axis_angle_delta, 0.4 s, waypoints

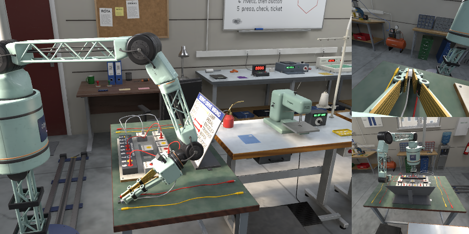R 517 -386 825, -86 -13 -50, -15 99 0, 14. Base. Camera 489 -1459 1556, 20 92 -34, 98 -21 0

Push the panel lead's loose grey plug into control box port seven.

position: -1.7 3.7 6.4; rotation: 0.51 -0.64 0.57 14.9; gripper: 0.8
base: 0.0 0.0 0.0
